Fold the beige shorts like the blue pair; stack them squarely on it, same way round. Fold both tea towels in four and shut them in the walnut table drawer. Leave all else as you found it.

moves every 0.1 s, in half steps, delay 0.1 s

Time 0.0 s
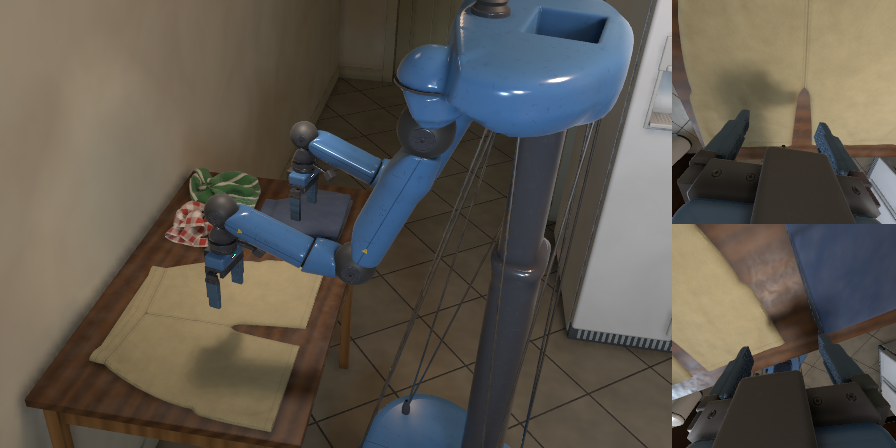C532 R484766691500600500540500592094e559731677 L441769598500600500540500592094e516731580

hold
R505504504501500504500
R513510507505500509500
R525520513507500515500
R536528517508498524500
R540532519511498527500
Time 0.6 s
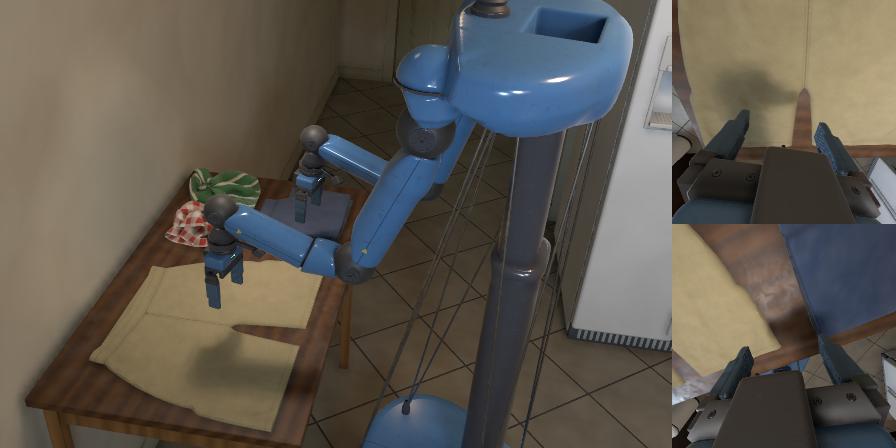C532 R488770693491600504540500592094e566733676 L441769598500600500540500592094e516731580

R542530521511500527500
R542530521511500527500
R539532521511498527500
R539532521511498527500
R542530521512500526500
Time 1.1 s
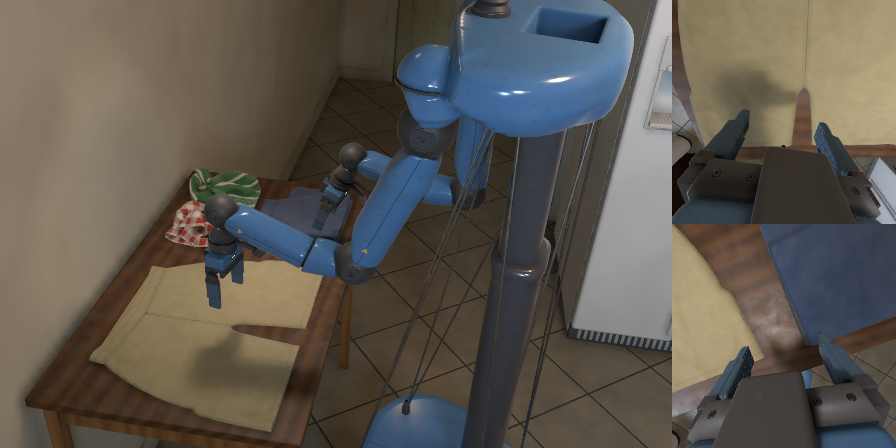C532 R500779699465593514538501592094e593737670 L441769598500600500540500592094e516731580

R536524517510500523500
R527518512506500518500
R515510506506500511500
R505504504
hold
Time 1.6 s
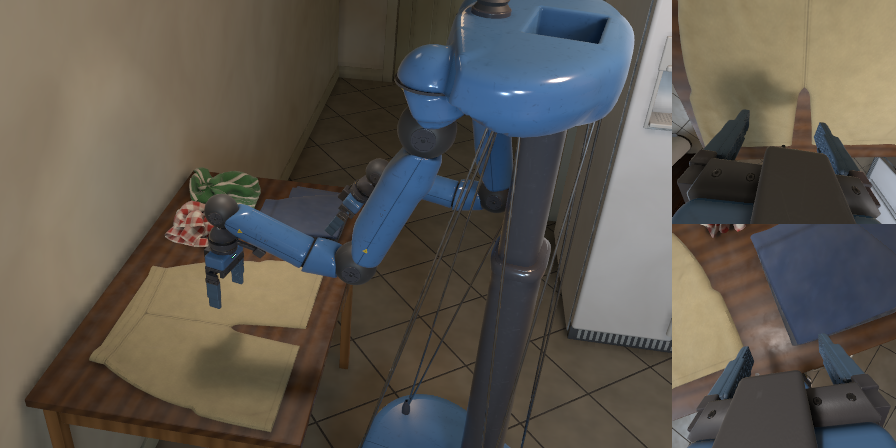C532 R507784702451585520538500592094e611734664 L441769598500600500540500592094e516731580

hold
hold
B501500503
B503501509
B505502519
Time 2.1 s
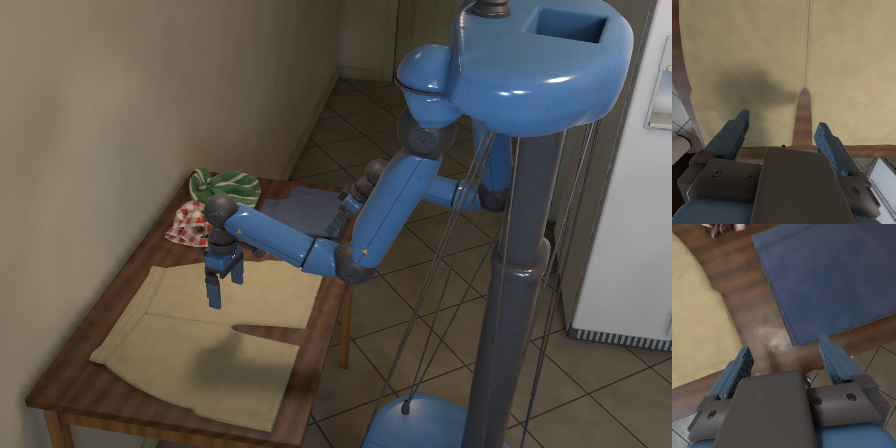C532 R506784702451585520537500593094e611734664 L441769597500600500539500592094e516731580

B507503528
B510504537
B512505545
B514505553
B516506560
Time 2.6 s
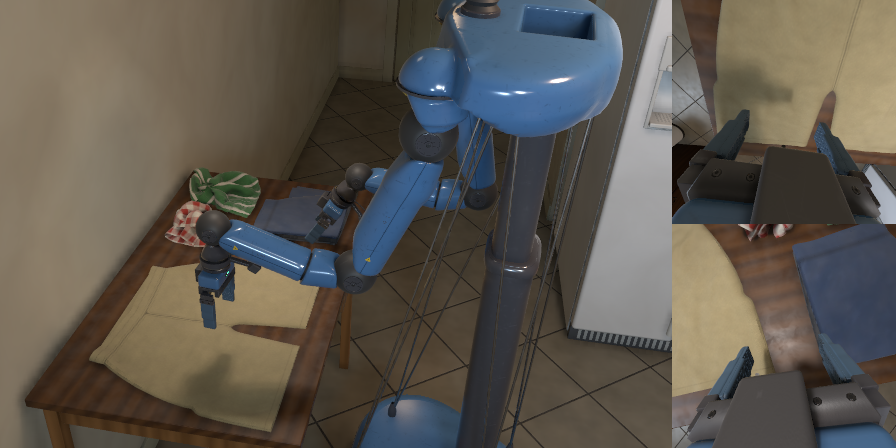C532 R492784692449585514526500596094e600734666 L439769581500600500528500596094e516731571

B517507565
B518508570
B519508574
B520508576
B521509578
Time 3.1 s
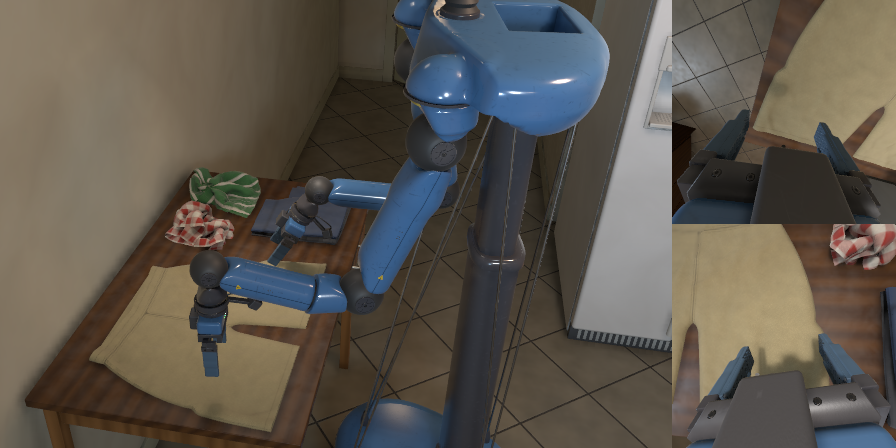C532 R464784665447585501501500600094e575734667 L442769543500600500502500600094e519731554

B521509579
B520508577
B519508575
B519508573
B518508569
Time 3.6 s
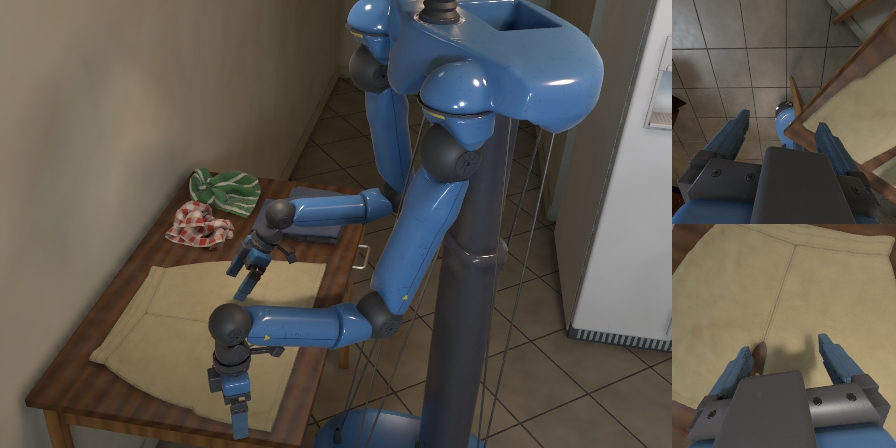C532 R441784621450585483468500595094e547734661 L459769499500600500470500595094e527731536

B517507564
B515506558
B513505551
B511504543
B510503535
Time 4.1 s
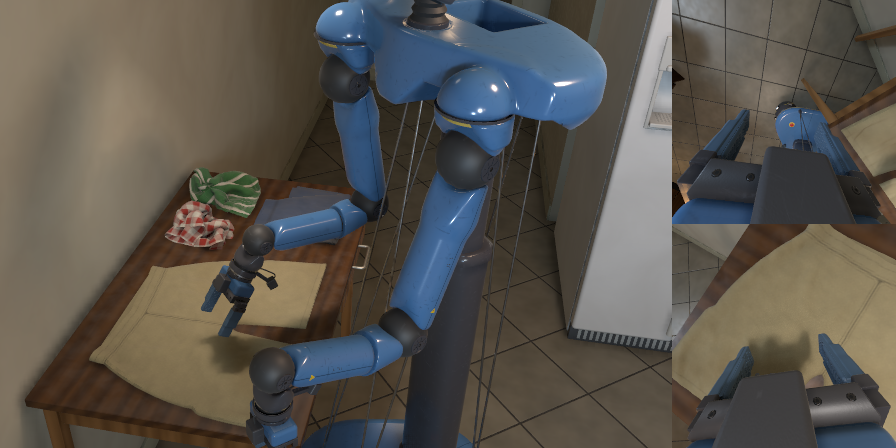C532 R434784587455585473447499585094e528734650 L480769473500600500449500586094e538731523

B507502526
B504502516
B502501507
hold
hold
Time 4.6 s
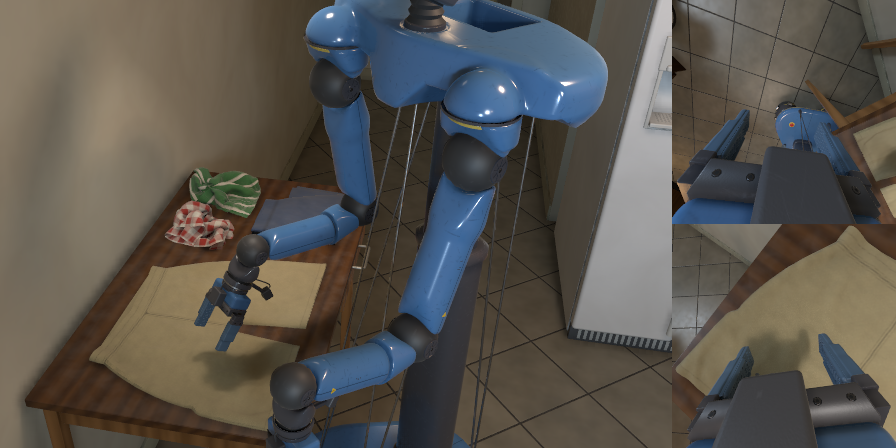C532 R433784576457585469441499581094e521734644 L487769466500600500443500582094e542731520

hold
hold
hold
R485498497500506500472 L494504518500506503472
R466498496500514500500 L487508538500514503500
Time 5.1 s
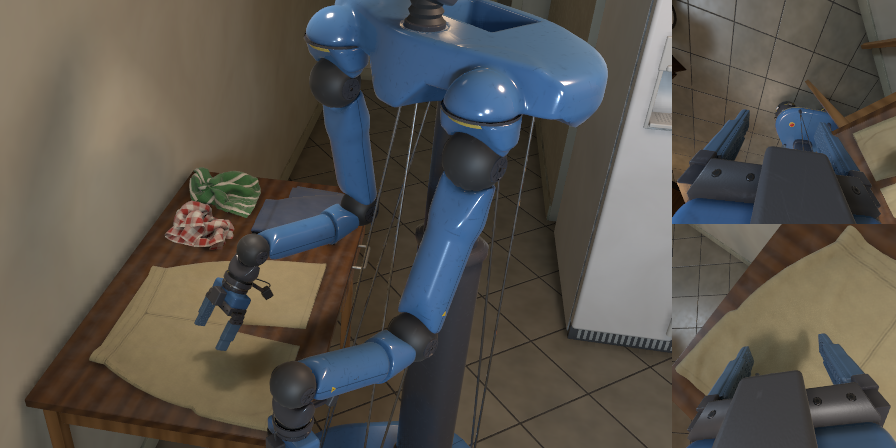C532 R433784577457585470442500581094e521734645 L487769466500600500443500582094e542731520

R447498493500522503500 L478510560498520504500
R433496492500526503500 L473514576499526506500
R427496491498528501500 L471516583499528506500
R427496491498530501500 L471516583498528507500
R430494491500530503500 L473516582499530506500
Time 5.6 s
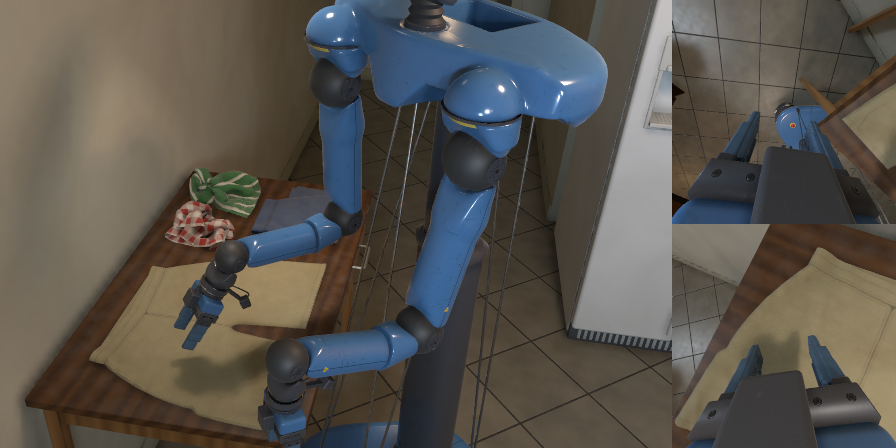C532 R416783575450584480462500593066e511736636 L480773486495600499463499593066e546734529

R430494491500530503500 L471514581501530507500
R429496490501530502500 L470514582501528507500
R429496490501528502500 L471516583501528507500
R430494491500528503500 L471516583499528508500
R430496491500530503500 L471516583498528507500
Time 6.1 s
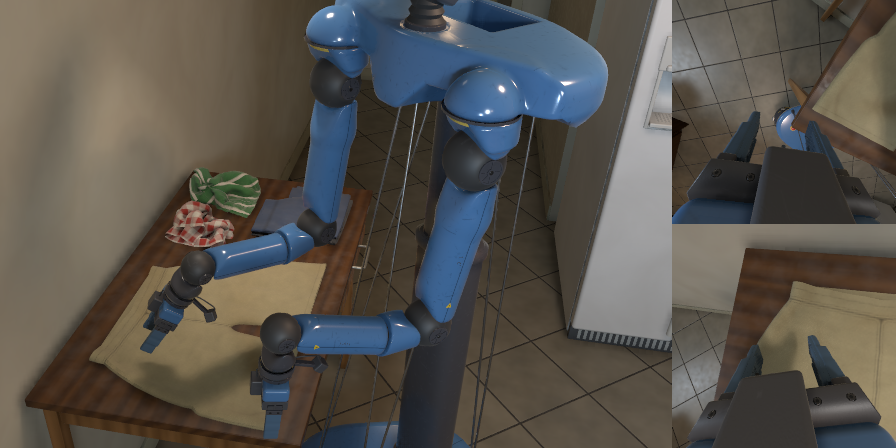C532 R395782572445583495490499599066e494736624 L472777509489599501491498600066e551735536

R430496491500530503500 L471514583499528506500
R433494492498528501500 L473514579501528507500
R447496493498522501500 L479512564499524506500
R464496495498516501500 L486508547500516503500
R480496498 L491504525501508502500
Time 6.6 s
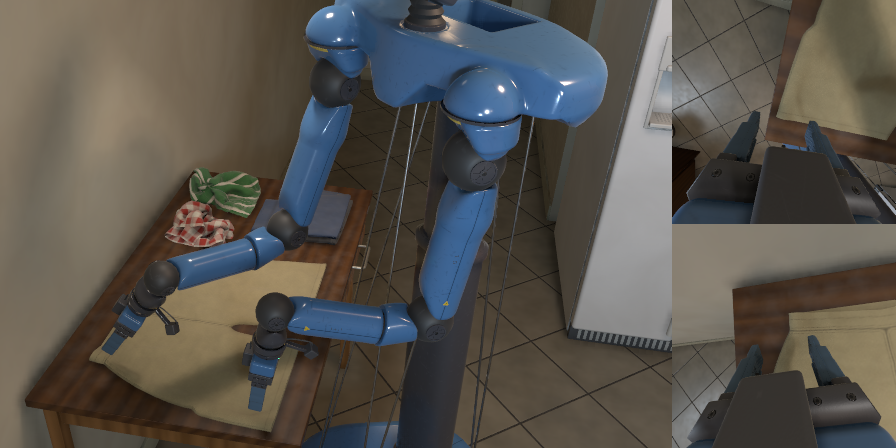C532 R378782570444582509515500599066e477731612 L466781529484599502516500599066e553736540

R494498499500502500500 L498500507501502502500
hold
hold
hold
L500500500
R496502505500500497492 L501504502500500500492
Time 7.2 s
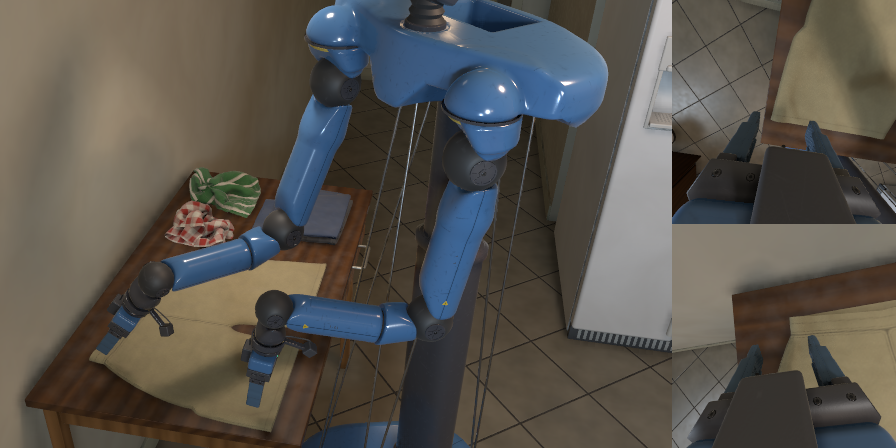C532 R377781570444582510518500598066e475730610 L465781531483598503518500598066e553736540

R490506513499500493500 L503512500500500497500
R482512522497500487500 L506522501499500496500
R472520529497500480500 L506530501499500496500
R473528531496500475500 L506534501499500496500
R480532526496500475500 L506536501499500496500
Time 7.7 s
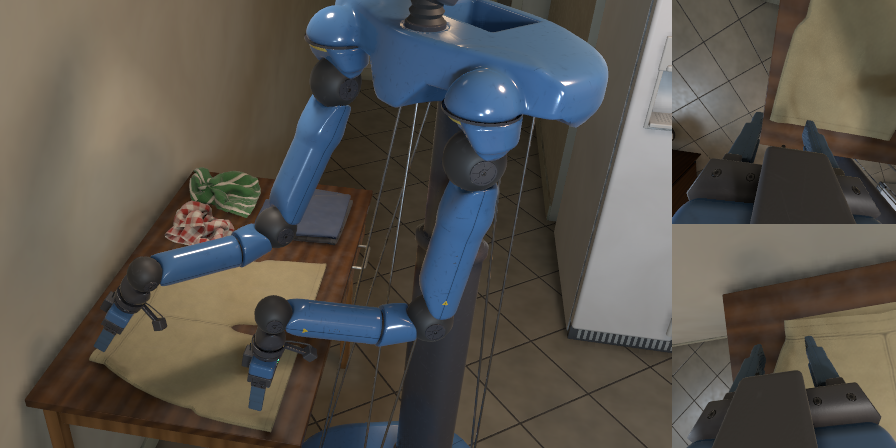C532 R373784575452588509518500598058e469728610 L466786532486599503518500598058e553736540

R486532518496500478500 L506536501499500496500
R493532508498500484500 L503536500499500496500
R498536504500500490500 L501538502
R498542501499500496500 L503538500
R498542501 L503534500
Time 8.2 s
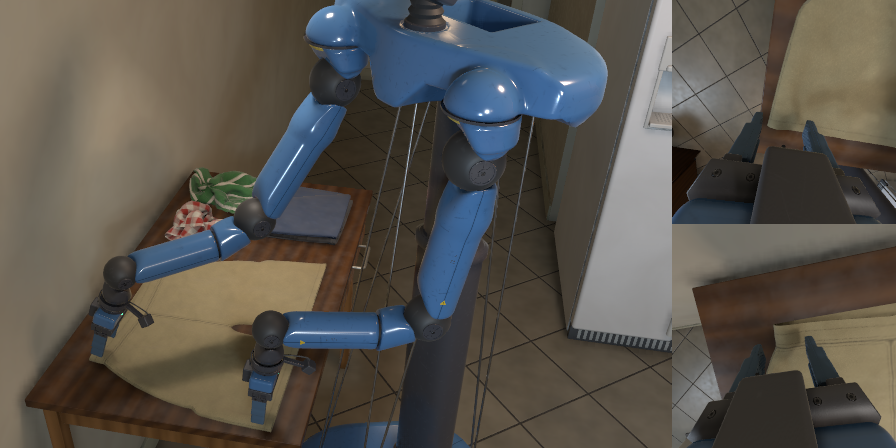C532 R369794579469595506518500598058e458722609 L467797532489599502518500598058e552736540

R500532500 L500526500
R500520500 L500514500
R500508500
L500500500
hold
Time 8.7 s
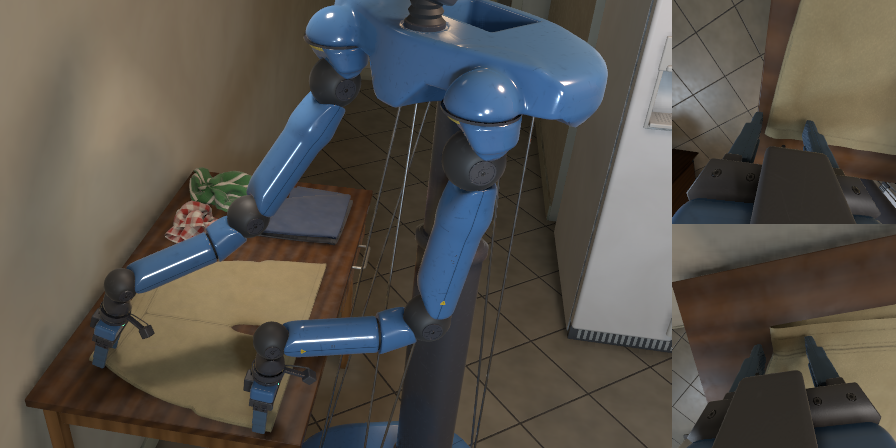C532 R369802579469595506518500598058e455720608 L467803532489599502518500598058e552736540

hold
R500500500 L500500500
R500502500 L500504500
R500502500 L500506500
R500502500 L501504502
R500502500 L501504502
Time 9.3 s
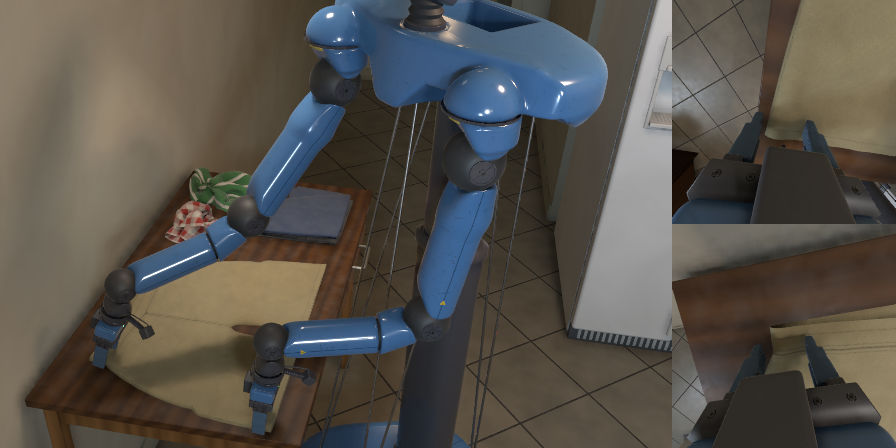C532 R369802579469595506518500598058e455720608 L467804532489599502518500598058e552736540

R500502500 L502504499
R502502499
R502504499 L500500500
R500506500 L500502500
R500506500 L500504500
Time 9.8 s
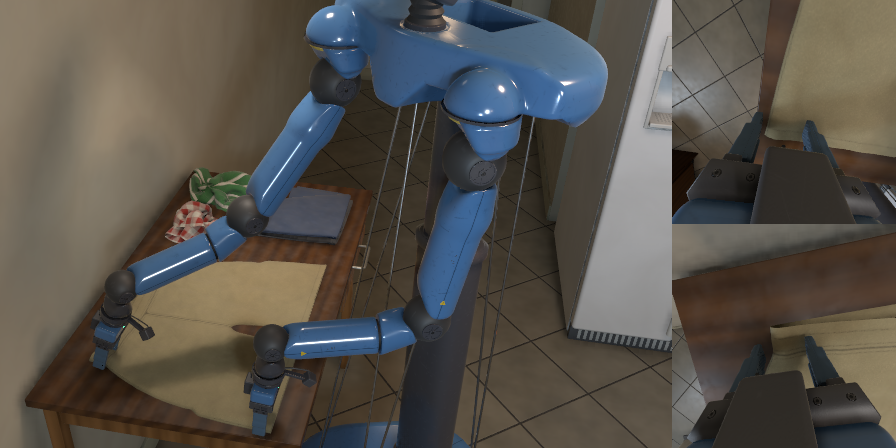C532 R369803579469595506518500598058e455719607 L467804532489599502518500598058e552736540

R501506502
R501506502
R500504500 L500500500
hold
hold
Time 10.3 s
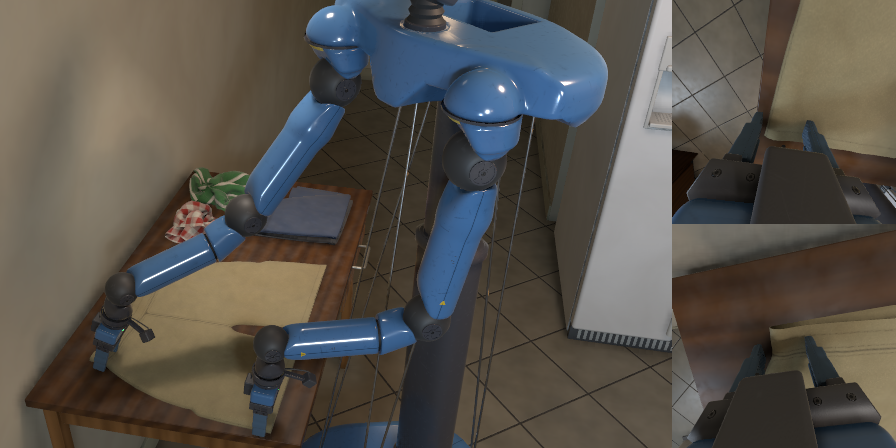C532 R369805579469595506518500598058e454718607 L467805532489599502518500598058e552736540

hold
R500504500 L500502500
L500504500
hold
L500504500
R500506500
hold
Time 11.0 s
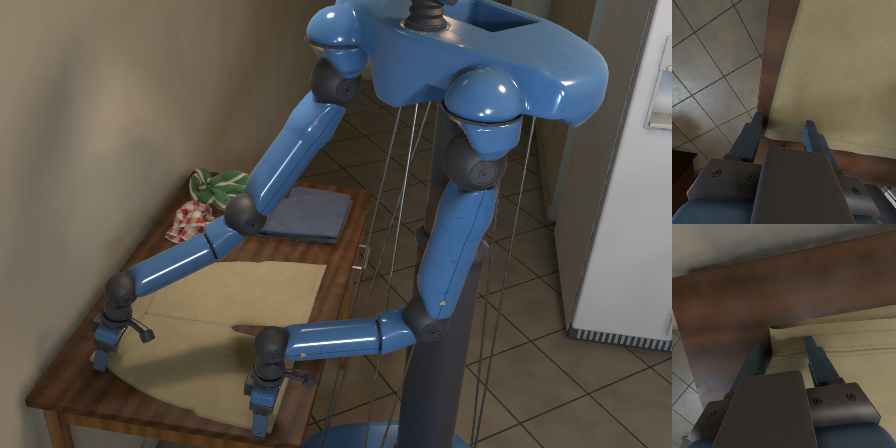C532 R369805579469595506518500598058e453718607 L467805532489599502518500598058e552736540

hold
L500504500
hold
L500506500
hold
hold
R500506500499500498481 L500504500499500498481
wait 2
R500506500498500501500
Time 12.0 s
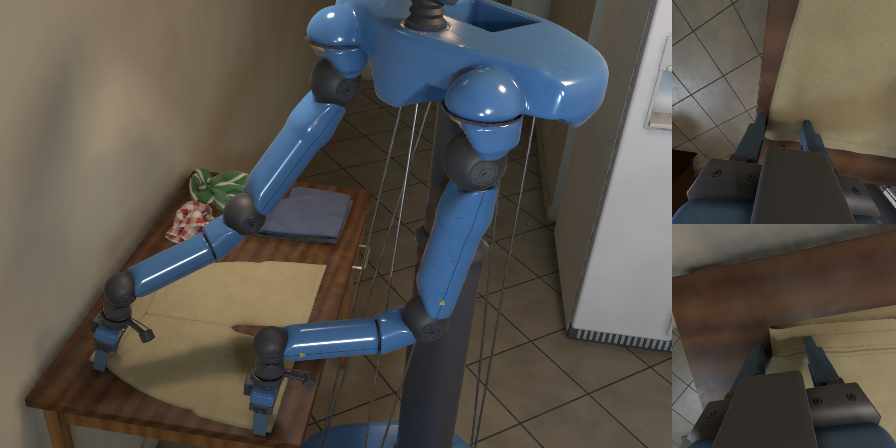C532 R369805579470595506518499598050e453718607 L467806532490599503518499598043e551736540

L499504498498500501497
R500506497498500501497 L499506498498500501490
hold
L500506497499500498509
R500508497499500498500
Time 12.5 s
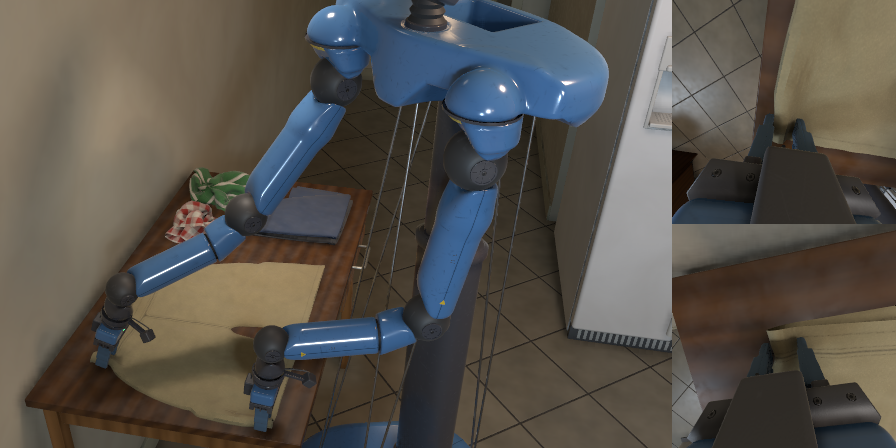C532 R369805579469595506518499598036e454718607 L467806532489599502518500598030e551736540

hold
hold
R499506498497500500503
L500504500500500500500
R502508499
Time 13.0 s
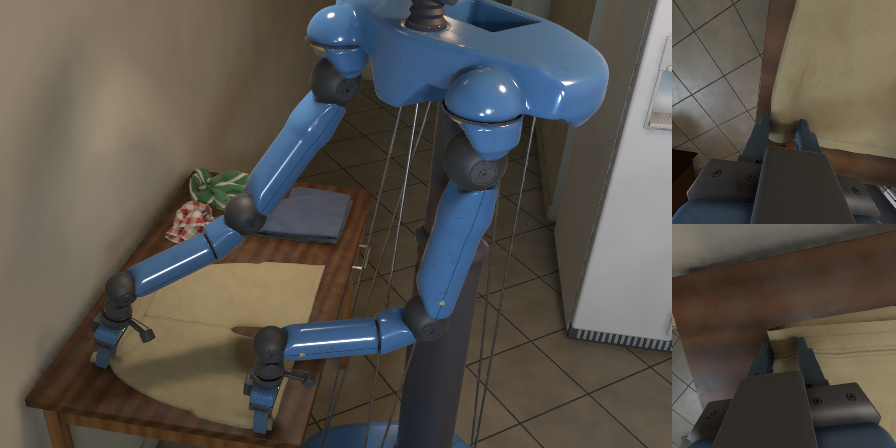C532 R369805579469595506518500598036e453718607 L467805532490599502518500598039e551736540

hold
R499508498500500500503 L502506499
R500508500500500500497
hold
hold
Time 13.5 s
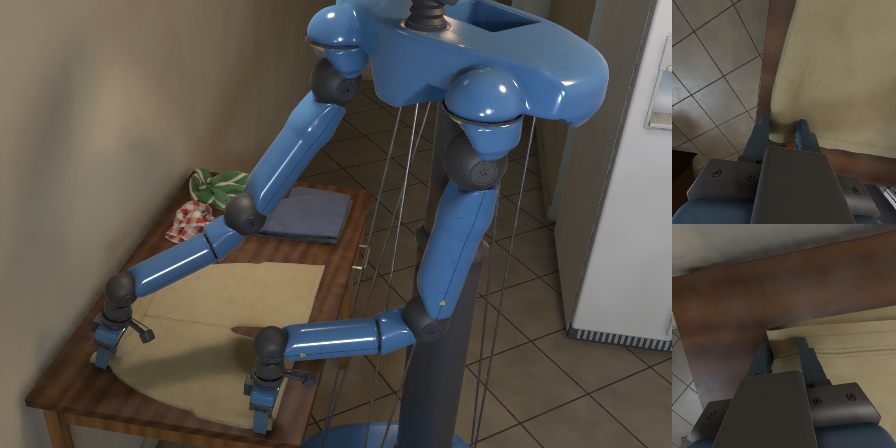C532 R369805579469595506518499598039e453718607 L467806532490599502518499598039e551736540

hold
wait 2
R500508500499500498490 L500506500500500500490
R500506500499500498490 L500506500500500500490
R500506497498500501490 L500506500499500498490
R500508497498500501490
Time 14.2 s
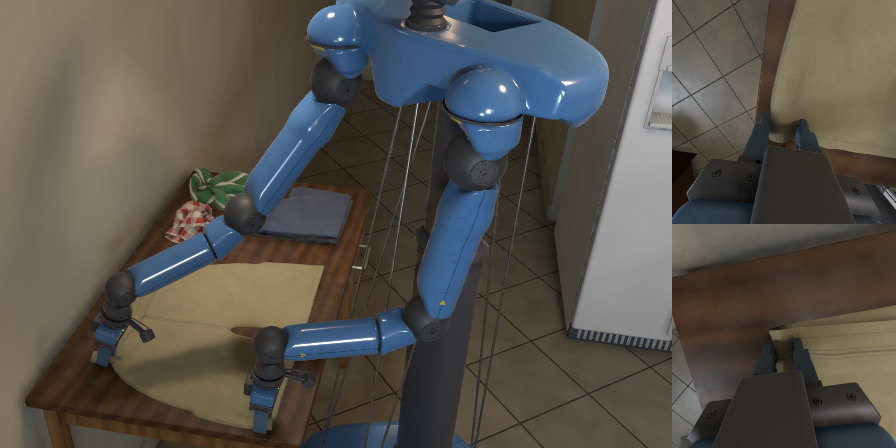C532 R369805579470595506518499598027e453718607 L467806532489599503518499598038e551736540

R500508497497500500490 L500504497498500501490
R500506497
L500506497
R499506498500500500500
hold
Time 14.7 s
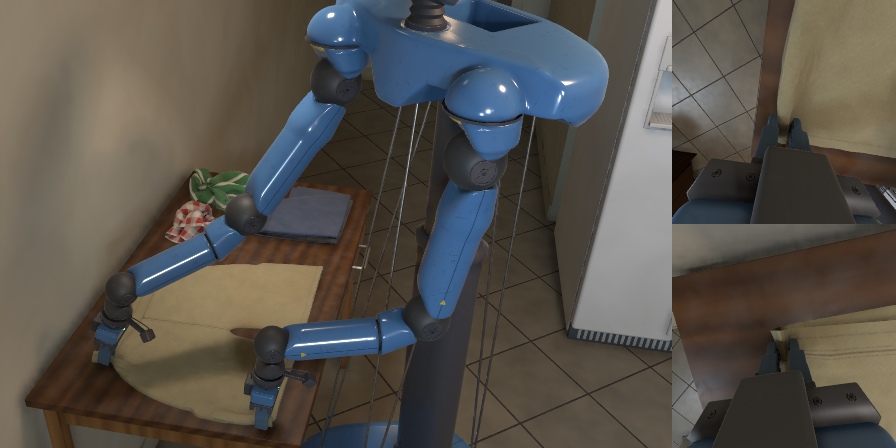C532 R369805579469595506518500598017e454718607 L467805532489599502517500598019e552736540

L500508497
hold
R499506498500500500503
hold
R500506500499500498497
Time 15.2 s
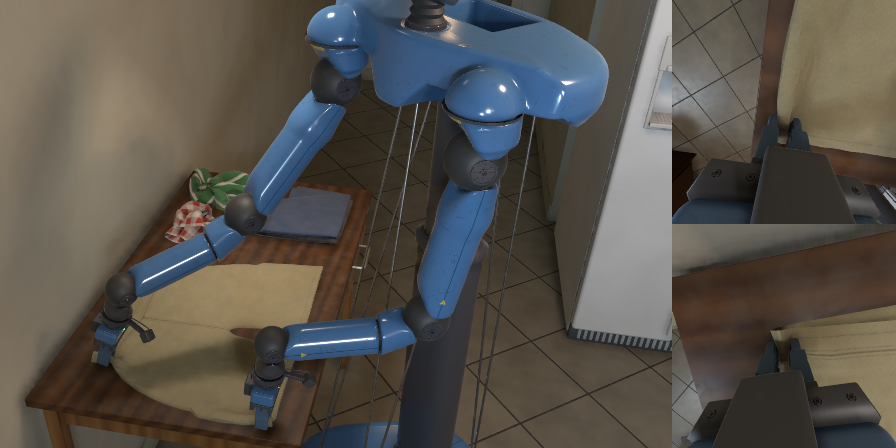C532 R369805579469595506518499598020e453718607 L467806532489599503517499598019e551736540

hold
hold
R500506500500500500496
hold
hold
R499508498500500500492 L502508499499500498490
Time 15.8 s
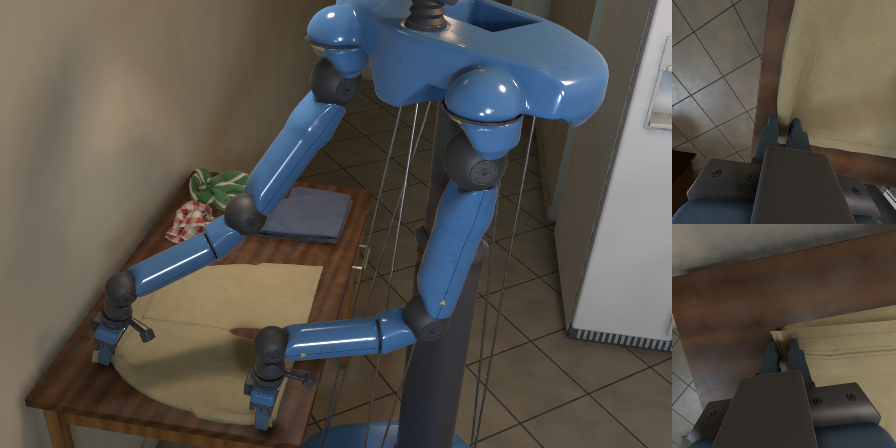C532 R369805579469595506518500598017e453718607 L467806532489599503517499598019e551736540

R499508498500500500492 L502506499499500498490
R500506497498500501495 L500506497499502498491
hold
L502508499500500500493
L500508500500500500493
